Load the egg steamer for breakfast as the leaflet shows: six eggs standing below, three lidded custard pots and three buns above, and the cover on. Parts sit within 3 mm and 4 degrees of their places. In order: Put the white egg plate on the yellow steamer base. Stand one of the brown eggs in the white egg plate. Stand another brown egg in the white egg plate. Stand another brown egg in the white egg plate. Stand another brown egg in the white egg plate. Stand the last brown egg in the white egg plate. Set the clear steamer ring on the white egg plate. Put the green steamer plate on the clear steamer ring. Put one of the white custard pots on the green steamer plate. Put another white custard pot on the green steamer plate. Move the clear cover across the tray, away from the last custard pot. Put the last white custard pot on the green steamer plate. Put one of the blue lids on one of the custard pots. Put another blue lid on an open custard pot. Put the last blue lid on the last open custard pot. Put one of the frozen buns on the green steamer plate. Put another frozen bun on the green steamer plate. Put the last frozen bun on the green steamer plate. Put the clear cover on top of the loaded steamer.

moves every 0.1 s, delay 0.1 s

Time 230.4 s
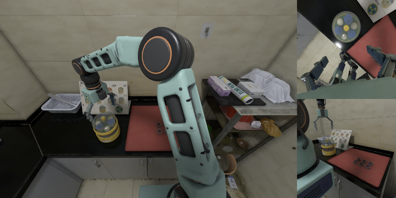C542 R439616350500600500549499587138e511522305

done
